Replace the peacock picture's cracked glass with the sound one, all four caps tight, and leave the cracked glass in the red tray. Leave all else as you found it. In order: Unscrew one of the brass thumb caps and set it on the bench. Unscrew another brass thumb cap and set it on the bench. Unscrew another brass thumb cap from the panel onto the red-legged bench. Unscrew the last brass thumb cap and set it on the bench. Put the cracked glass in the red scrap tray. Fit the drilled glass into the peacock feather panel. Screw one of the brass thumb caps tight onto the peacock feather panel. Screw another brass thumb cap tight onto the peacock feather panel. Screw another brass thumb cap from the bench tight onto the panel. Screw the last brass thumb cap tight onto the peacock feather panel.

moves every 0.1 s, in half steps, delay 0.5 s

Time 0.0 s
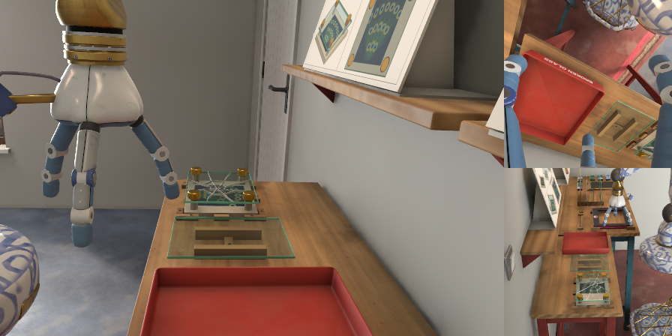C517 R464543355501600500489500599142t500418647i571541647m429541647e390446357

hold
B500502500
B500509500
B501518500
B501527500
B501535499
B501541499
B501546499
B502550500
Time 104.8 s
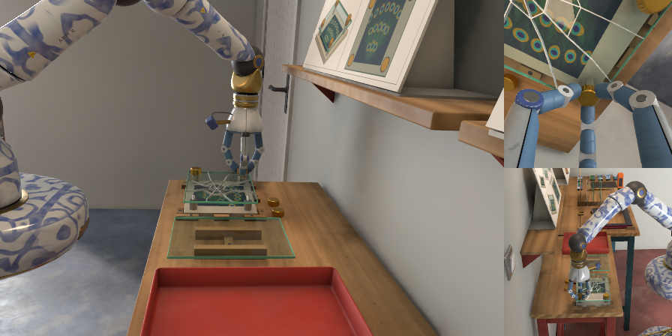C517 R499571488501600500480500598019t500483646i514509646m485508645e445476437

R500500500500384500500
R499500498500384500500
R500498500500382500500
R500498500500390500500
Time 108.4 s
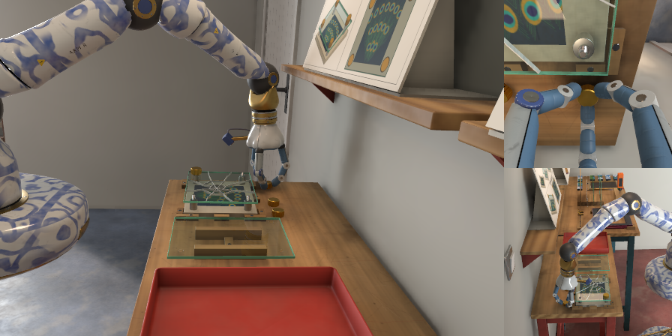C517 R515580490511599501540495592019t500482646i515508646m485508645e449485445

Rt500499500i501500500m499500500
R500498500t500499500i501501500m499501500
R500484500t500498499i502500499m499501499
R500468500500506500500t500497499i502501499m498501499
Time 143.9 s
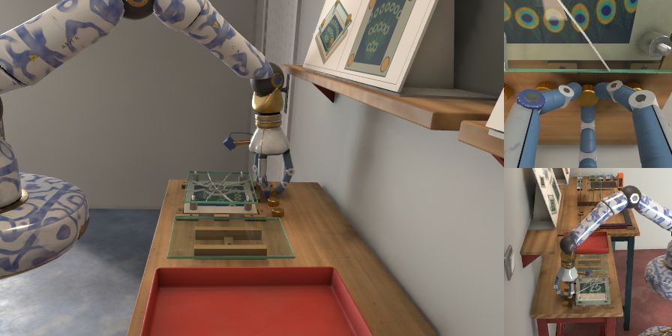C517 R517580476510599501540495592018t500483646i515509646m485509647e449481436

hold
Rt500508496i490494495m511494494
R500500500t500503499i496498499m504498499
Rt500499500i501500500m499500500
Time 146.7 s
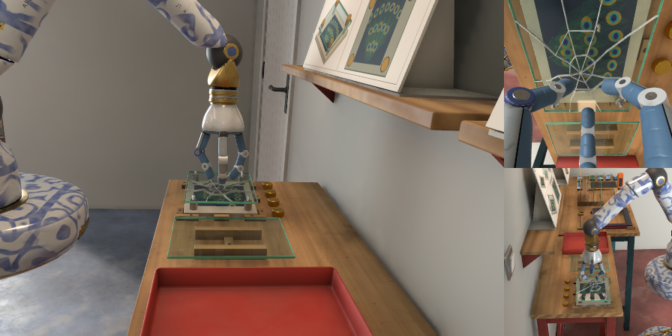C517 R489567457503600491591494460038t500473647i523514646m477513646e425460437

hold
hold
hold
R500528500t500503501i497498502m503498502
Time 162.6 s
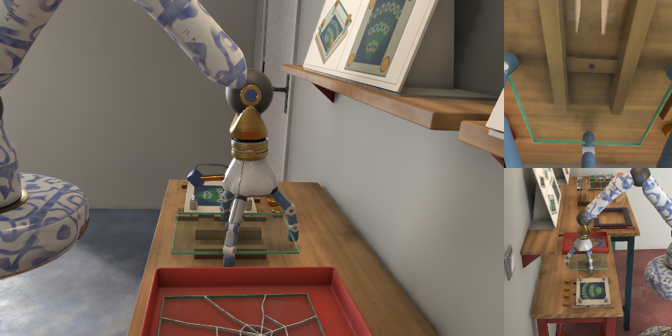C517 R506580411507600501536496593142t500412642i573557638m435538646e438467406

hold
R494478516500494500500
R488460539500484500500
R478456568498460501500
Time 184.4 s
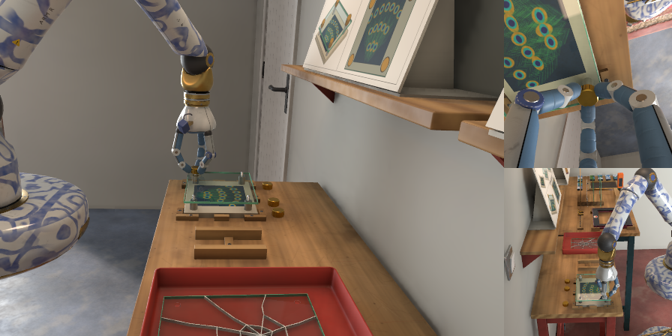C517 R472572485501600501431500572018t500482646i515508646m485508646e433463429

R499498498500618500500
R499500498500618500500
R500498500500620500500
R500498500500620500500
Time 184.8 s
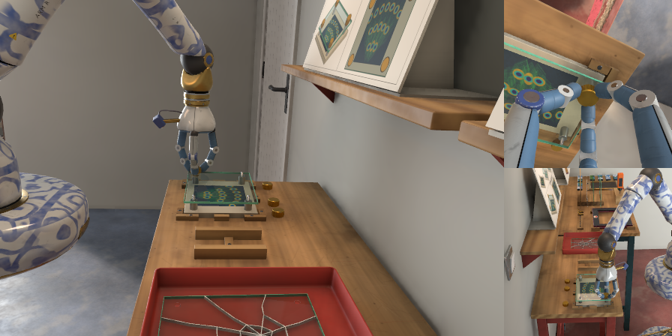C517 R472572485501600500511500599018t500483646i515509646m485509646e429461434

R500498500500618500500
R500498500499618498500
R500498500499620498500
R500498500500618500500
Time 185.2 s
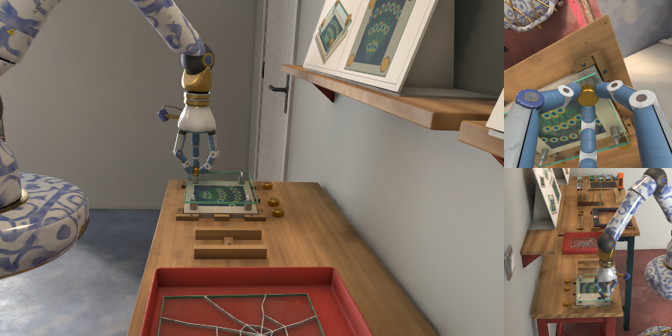C517 R472572485501600500583499556018t500483646i515509646m486509646e425460439

R500498500500620500500
R500498500500618500500
R500498500500620500500
R499498498499620498500
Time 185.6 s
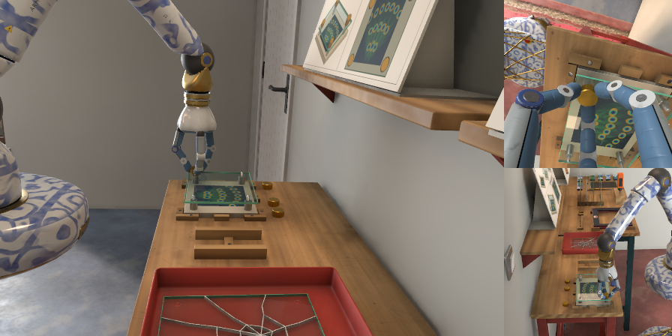C517 R472572485501600500596499472018t500483646i515509646m486509646e421460443

R499498498499618498500
R499498498500618500500
R500500500500618500500
R500500500500610500500e477508530
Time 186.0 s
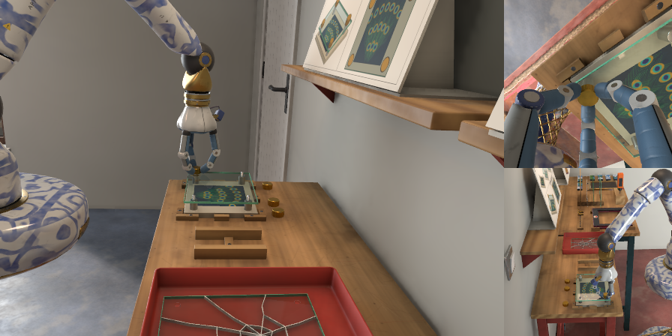C517 R472572485500600500541500409018t500483646i515509646m485509646e418460448

R500498500500570500500i481491489m518488488
R500498500499528498500
Rt500512494i484492491m515489491
Rt500510496i487493494m513491493
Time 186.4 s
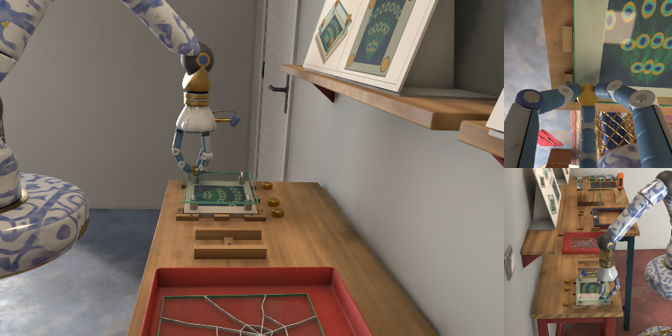C517 R471572485501600500466500406018t500483646i515509646m485509646e414461452

Rt500510495m513492493
Ri487493493
hold
R499498498
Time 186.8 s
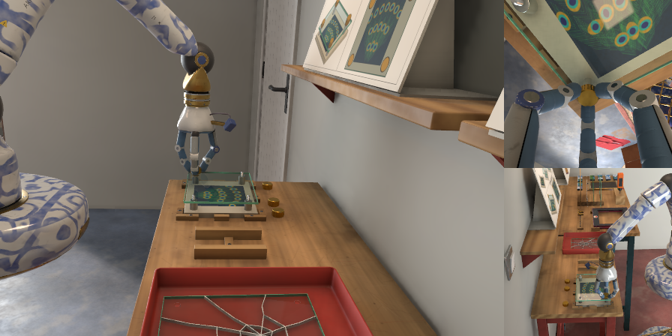C517 R471572485501600500416501445018t500483646i515509646m485508646e411462456

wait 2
Rt500505498i493496497m507496497
R500496500500498500500t500501500i500500501m501500500e496502508
Rt500499500i501501500m499501500e492504510
R500498500500494500500t500499500i501501500m499501500
R499498498500472500500t500498499i501501499m499501499
R499498498500446500500t500497499i502501499m498501499
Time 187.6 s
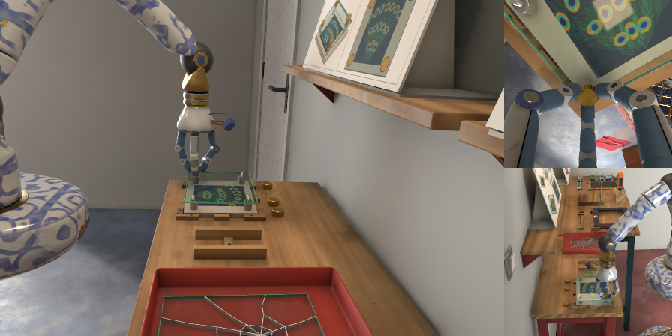C517 R471572485501600500416501445019t500482646i515509646m485508646e411462456

R500500500500416500500t500495500i505502500m495503500
R500500500500394500500i505502500
R502498499500382500500
R502498499500380500500
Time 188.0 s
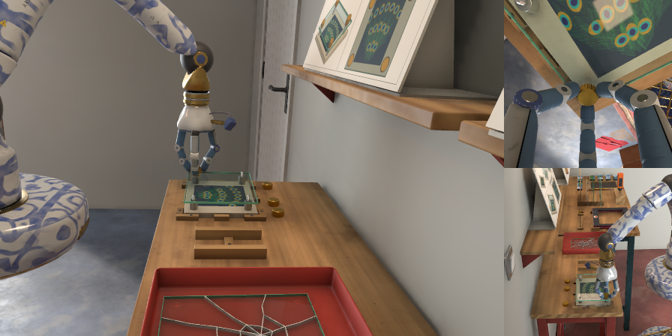C517 R471572485501600500419501442023t500480647i516510647m483509647e410462457

R500500500500380500500
R500500500498382501500
R500498500498382501500
R500500500501382502500
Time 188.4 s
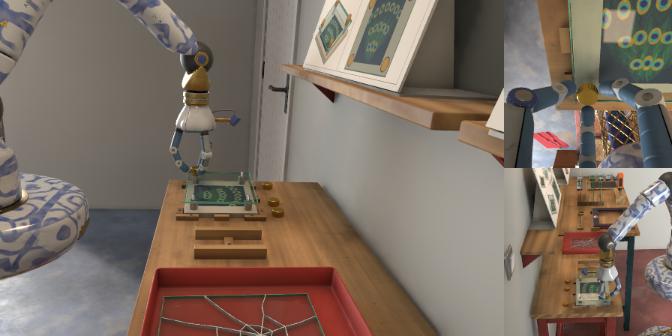C517 R471571485501600500471501404032t500475646i521512646m479512647e412461454

R499500498501380502500
R499500498500382500500
R500498500500382500500
R500500500500382500500
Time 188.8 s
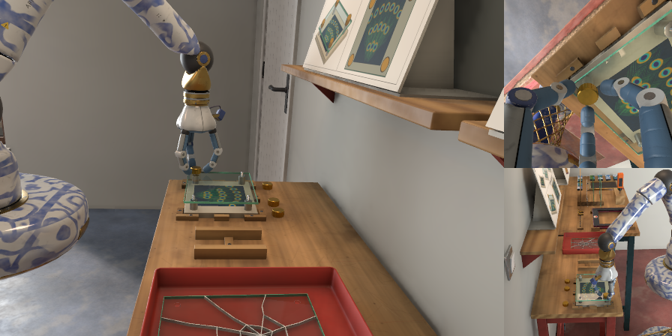C517 R472571485501600500555499416034t500475646i522512646m478512647e416460449

R500500500500380500500
R500500500500380500500
R500500500498382501500
R500500500498382501500
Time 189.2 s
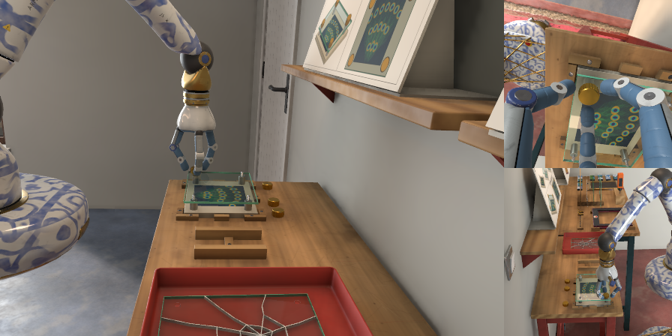C517 R471571485501600500599499488034t500475646i522512646m478512647e419460445

R500500500500382500500
R502498499501380502500
R500498500500380500500
R500500500500382500500
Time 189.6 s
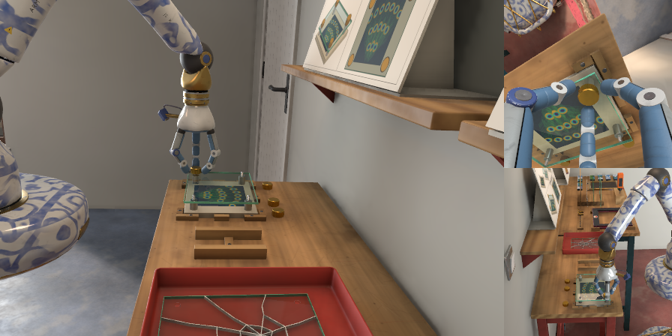C517 R471571485501600500579499561034t500475646i522512646m478512647e423460440

R500500500500382500500
R500500500500382500500
R500500500500380500500
R499500498500380500500e519508482
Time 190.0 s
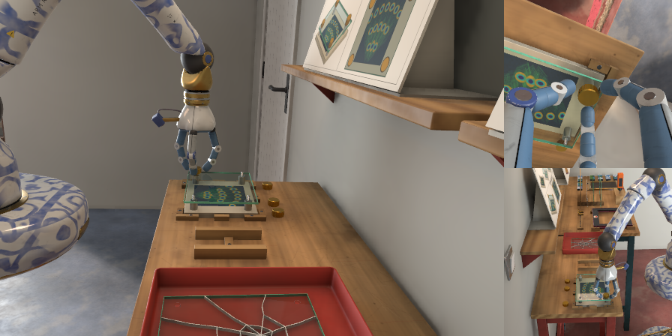C517 R472571485501600500494500600034t500475646i522512646m478512647e426461436

R500500500500382500500
R500500500500382500500
R500500500500382500500
R500500500500380500500e531522467
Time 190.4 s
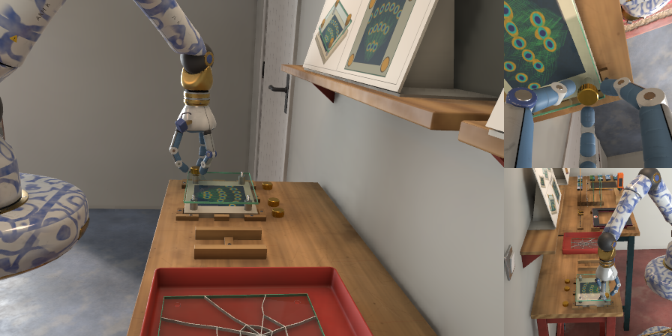C517 R472571485501600500420501560034t500475646i522512646m478512647e430462431

R500500500500380500500
R502500499500390500500e539532462
R500500500500430500500
hold
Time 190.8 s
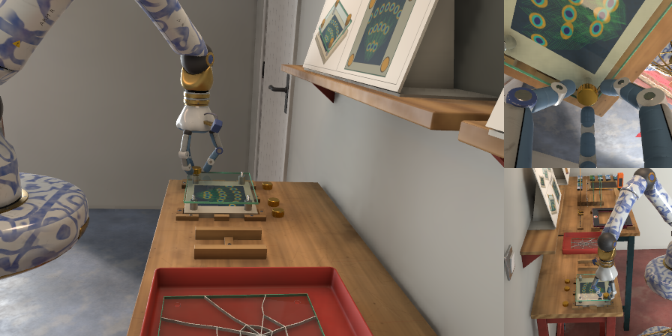C517 R472571485501600500403501477034t500475646i522512646m478512647e435464427

hold
hold
hold
hold
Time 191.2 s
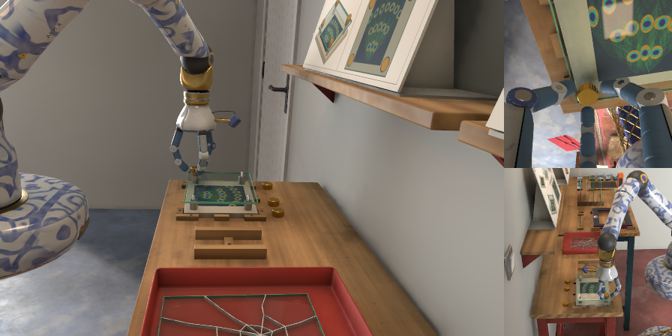C517 R472572485501600500450500413034t500475646i522512646m478512647e442469420

Rt500504500i496498500m505498500e507506493
hold
R499500498t500504500m505498500e511510491
R497502499500502500500t500504500i496498500m505497500e511512491
R500502500t500504500i496498500m505497500
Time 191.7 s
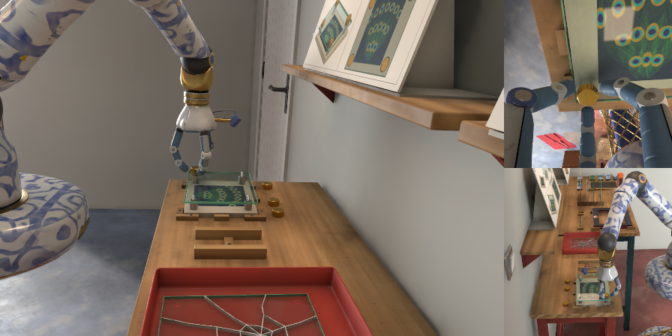C517 R472572485501600500454501411034t500475646i522512646m478512647e443470418

R500500500500506500500t500504500i496498500m505497500
R500500500500526500500t500501500i500499500m502499499
R500500500500554500500t500506497i492495496m509494495
R500500500500584500500t500512494i484492491m516490490
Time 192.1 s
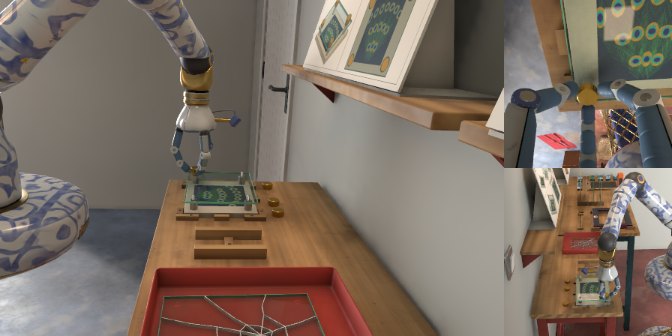C517 R471572485501600500454501411026t500479646i518511646m483510647e445472417

R500500500500606500500t500516492i479489488m520487487
R502500499500618500500e467472534
R502498499500620500500i481490489
R499498498500620500500
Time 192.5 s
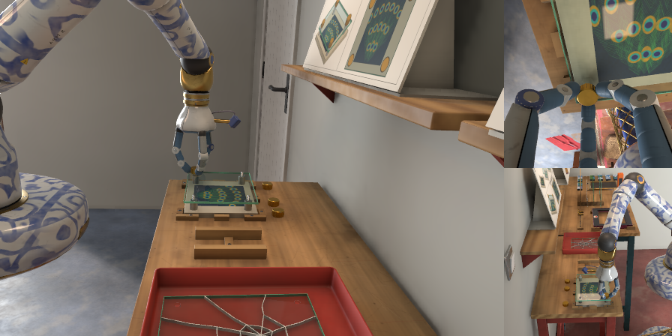C517 R471572485501600500442501418022t500481647i517509647m485510647e445472417

R499498498500620500500
R501498497500618500500
R501500497500618500500
R499500498498620501500
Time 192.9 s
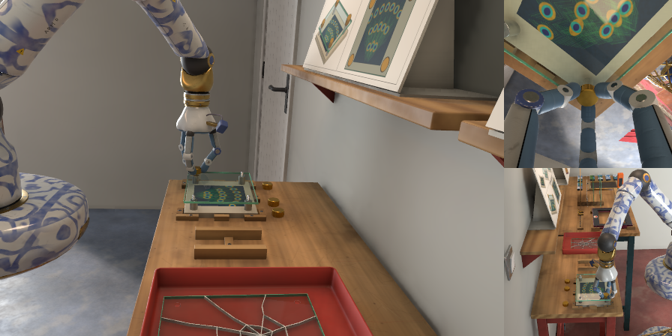C517 R471572485501600500402501483018t500482646i515508646m486509646e440467422

R499498498498620501500
R499498498500618500500
R499500498500618500500
R499500498500620500500
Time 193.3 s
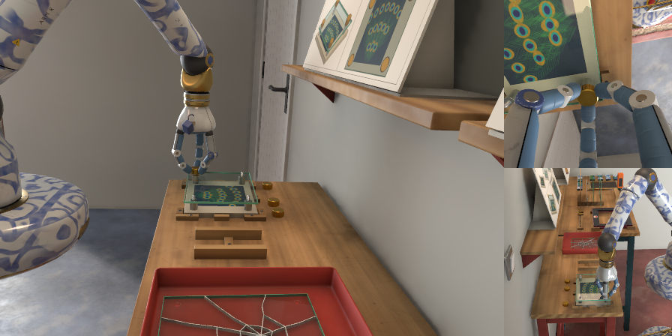C517 R472572485501600501423500564018t500482646i515509646m486509646e434464428

R499498498500620500500
R499498498500620500500
R499500498500620500500
R499498498500618500500
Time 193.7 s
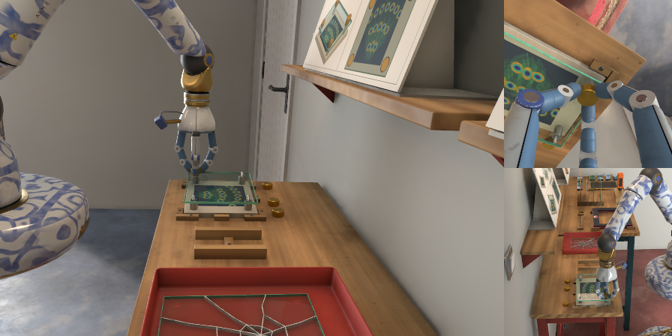C517 R472572485501600501500499600018t500482646i515509646m486509646e429461434

R499498498500618500500
R499498498500620500500
R499498498500620500500
R499498498500620500500
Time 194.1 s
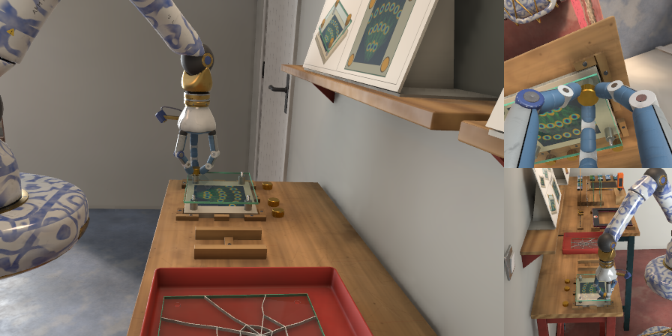C517 R472572485501600500570499572018t500482646i515509646m486509646e425460438

R498498501500620500500
R500498500500618500500
R500498500500618500500
R500498500500618500500
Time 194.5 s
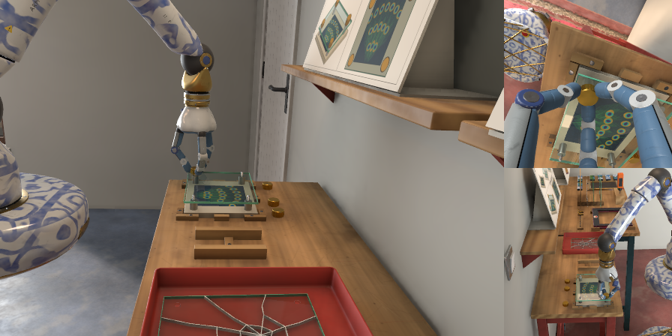C517 R472572485501600500600499492018t500482646i515509646m486509646e422460443

R500498500499620498500
R500500500499620498500
R499500498500620500500
R499498498500620500500
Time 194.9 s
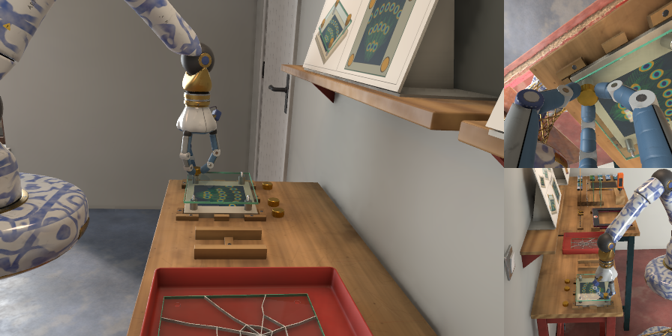C517 R472572485500600500558500418018t500482646i515509646m486509646e418460447

R499500498500610500500
R500498500500570500500e483506521
hold
Rt500513494i484492491m516489490
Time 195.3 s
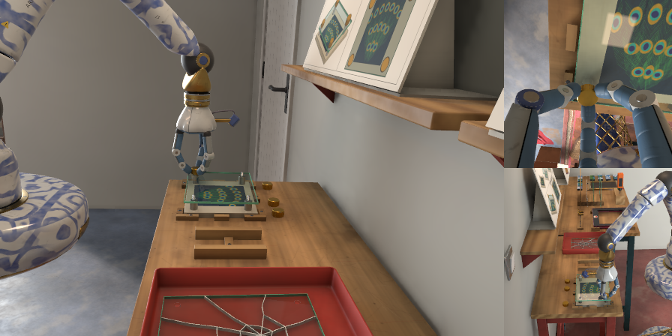C517 R471572485501600500475500403018t500482646i515509646m486509646e415461452

R499498498499500498500t500510495i487494493m513490492
hold
hold
Rt500508496i490495495m510493494
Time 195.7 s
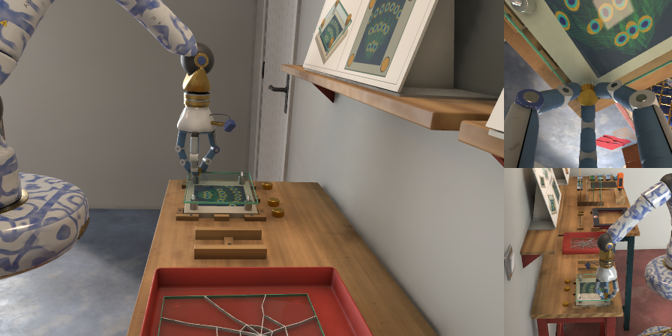C517 R471572485500600501415501447018t500482646i515509646m486508646e411462457

R502498499500498500500t500503499i497498499m504498499e497502507
Rt500499500i501500500m500501500e495504511
R500498500500494500500t500499500i501501500m500501500
R500498500500472500500t500498500i502501500m499501500
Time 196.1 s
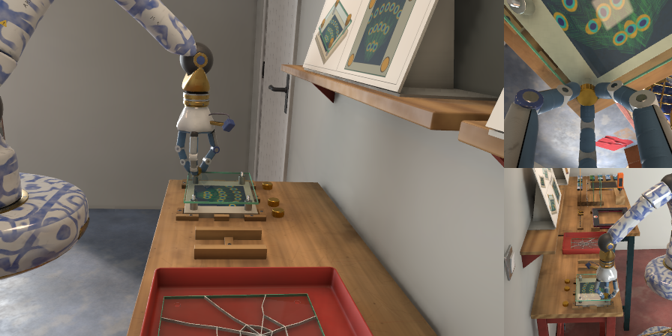C517 R471572485501600500415501447019t500481646i515509646m485508646e411462457

R500498500500446500500t500498500i502501500m498501500
R500498500500416500500t500495500i505502500m494503499
R500500500500394500500t500496500m494504499
R500500500500382500500i504502500m496503499
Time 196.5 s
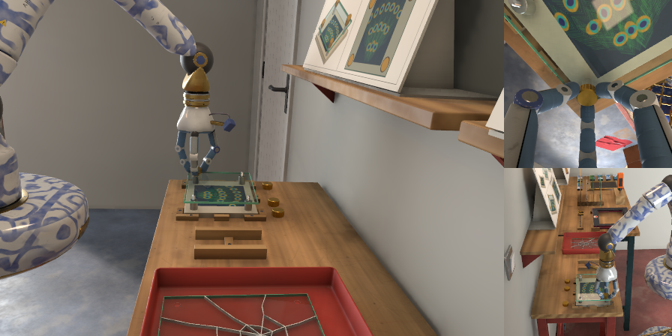C517 R471572485501600500416501446021t500481646i516509646m484509647e410462458

R500500500500382500500
R499498498500380500500
R499500498500382500500
R500500500500380500500
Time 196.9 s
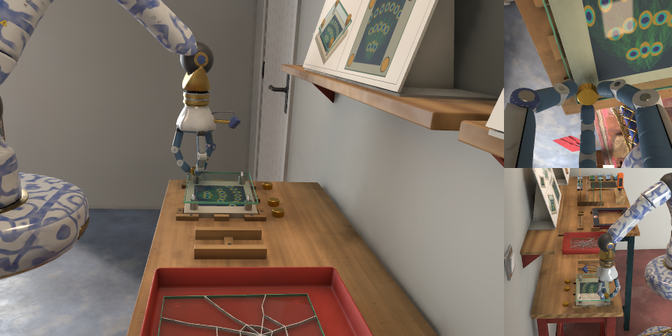C517 R471572485501600500450501414029t500476646i519511646m481511647e411461456

R500500500498380501500
R500498500498380501500
R500498500501382502500
R502500499501382502500
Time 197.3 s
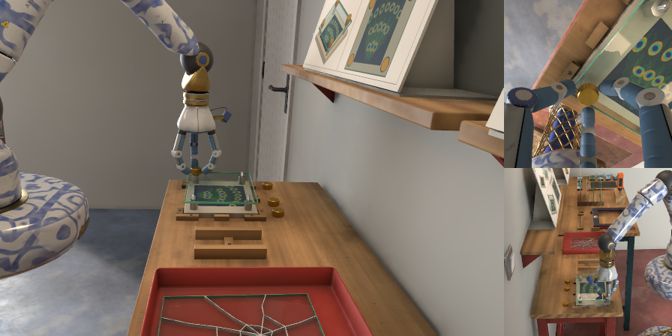C517 R471572485501600500534500406035t500475646i522513646m478513646e415460451

R502500499500382500500
R500500500500382500500
R498500501500382500500
R500500500500382500500
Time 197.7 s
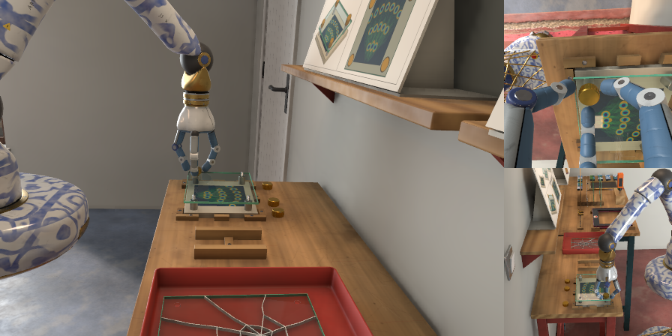C517 R471572485501600500594499466035t500475646i522513646m478513646e418460447

R500500500500380500500
R500498500498380501500
R500498500498382501500
R500500500500382500500
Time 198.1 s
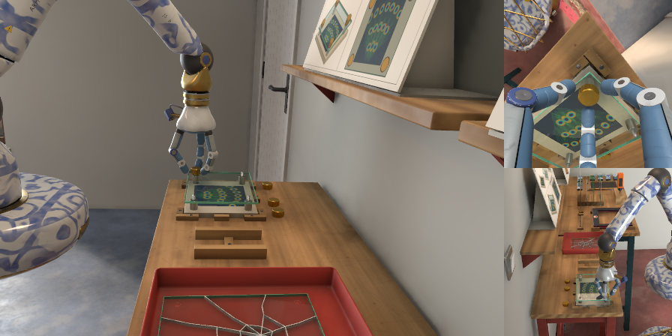C517 R471572485501600500587499550035t500475646i522513646m478513646e422460442

R499500498500382500500
R500500500500382500500
R500500500500382500500
R500500500500380500500
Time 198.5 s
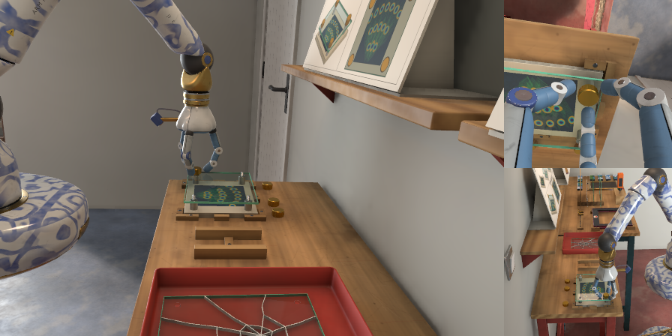C517 R472572485501600500517500599035t500475646i522513646m478513646e425460438

R500500500498380501500e518510481
R500500500498382501500
R500500500500382500500
R499500498500382500500
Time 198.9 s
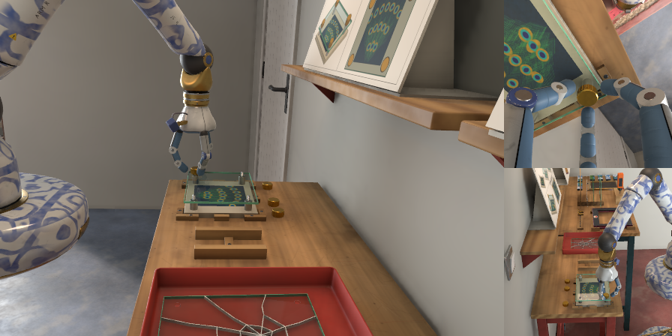C517 R472572485501600500436501577035t500475646i522513646m478513646e429461433

R500500500500380500500e531520467
R500500500501380502500
R500500500501388502500e541530461
R500500500500430500500
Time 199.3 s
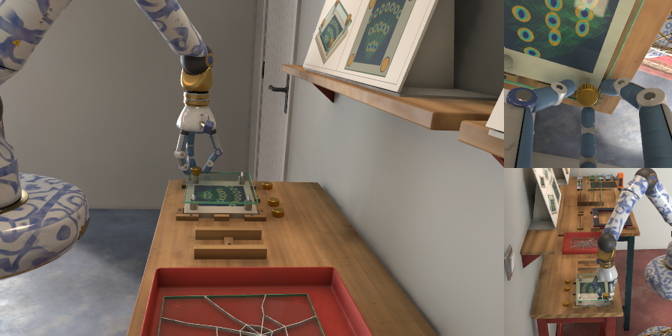C517 R472572485501600500400501500035t500475646i522513646m478513646e434464429

Re513512487
hold
hold
Rt500502500i498499500m501499500
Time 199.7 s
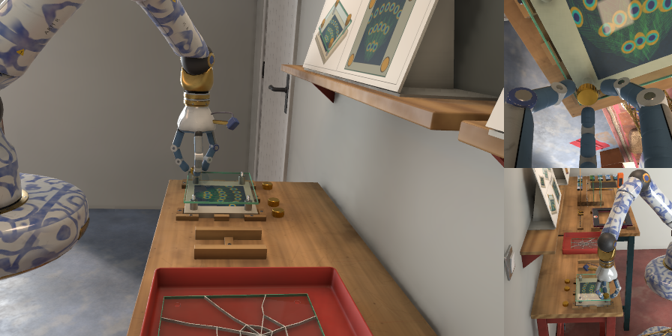C517 R472572485501600500428501430035t500475646i522513646m478513646e440468422

Rt500505500i496498500m503498500e507506493
hold
R500500500500502500500t500505500i496498500m503498500e511510491
Rt500505500i496498500m503498500
